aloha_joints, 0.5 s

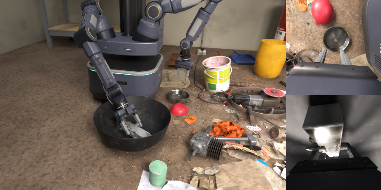R joints -10 113 12 55 -19 -9 -41, 494 184 37, 32 56 -76, -87 50 0, 82. L joints 87 52 -6 132 -12 -24 76, 49 397 171, 0 0 -100, -42 -91 0, 45. Torso joints 25. Camera 1341 425 695, -86 -20 -46, -23 97 1
[1.523, 0.910, -0.102, 2.300, -0.202, -0.427, 1.335, 0.41, -0.175, 1.981, 0.213, 0.952, -0.339, -0.164, -0.713, 0.74, 0.025]

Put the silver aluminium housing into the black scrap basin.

[1.522, 0.910, -0.102, 2.300, -0.202, -0.426, 1.335, 0.41, -0.189, 1.943, 0.196, 1.002, -0.317, -0.179, -0.705, 0.94, 0.025]
